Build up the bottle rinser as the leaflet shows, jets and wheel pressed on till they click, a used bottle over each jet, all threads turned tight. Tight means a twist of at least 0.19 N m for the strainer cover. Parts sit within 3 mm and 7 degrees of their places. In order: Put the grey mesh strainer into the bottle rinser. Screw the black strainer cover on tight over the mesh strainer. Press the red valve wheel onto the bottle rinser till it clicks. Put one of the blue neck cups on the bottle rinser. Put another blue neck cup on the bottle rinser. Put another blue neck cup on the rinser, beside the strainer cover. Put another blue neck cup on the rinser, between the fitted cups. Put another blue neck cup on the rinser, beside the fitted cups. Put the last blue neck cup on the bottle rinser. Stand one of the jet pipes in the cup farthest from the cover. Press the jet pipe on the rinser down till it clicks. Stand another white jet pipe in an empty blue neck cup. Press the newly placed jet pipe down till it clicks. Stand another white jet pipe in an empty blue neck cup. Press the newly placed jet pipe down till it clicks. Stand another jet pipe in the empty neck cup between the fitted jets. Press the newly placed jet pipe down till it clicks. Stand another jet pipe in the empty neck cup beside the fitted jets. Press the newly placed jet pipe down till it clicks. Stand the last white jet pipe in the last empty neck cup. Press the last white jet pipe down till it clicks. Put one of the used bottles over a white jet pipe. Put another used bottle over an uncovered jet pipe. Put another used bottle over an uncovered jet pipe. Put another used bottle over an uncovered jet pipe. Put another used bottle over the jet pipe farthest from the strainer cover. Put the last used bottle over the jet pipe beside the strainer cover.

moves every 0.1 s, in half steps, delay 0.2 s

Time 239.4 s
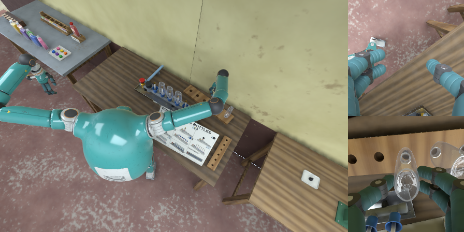C561 R581761440500600500567500426028t500477645i512523646m488522647e560691369 L307727423500600500478500598056t500537645i512464647m488464647e289680351

R414434480500562500500
R414436480500564500500
R414436480500564502500
R414436480500564502500
R414434480498564502500
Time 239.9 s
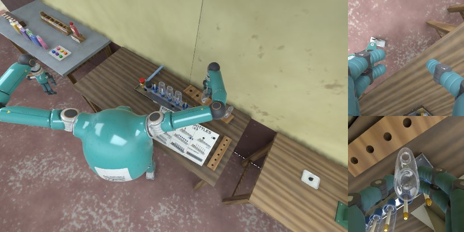C561 R559742435501600500519500402028t500477645i512523646m488522647e559685360 L307727423500600500478500598056t500537645i512464647m488464647e289680351

R412436480498564502500
R412444480498564502500
R416456480500562502500
R434482484500550500500
R457508490498534500500
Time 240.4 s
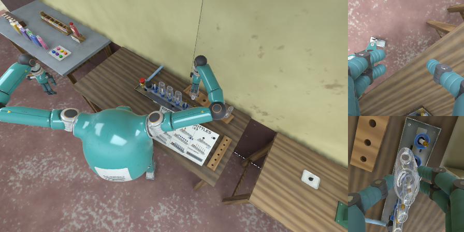C561 R536726429500600500462500407028t500477645i512523646m488522647e559683360 L307727423500600500478500598056t500537645i512464647m488464647e289680351

R478512496498518502500
R494506499
hold
hold
R504504500498498502500
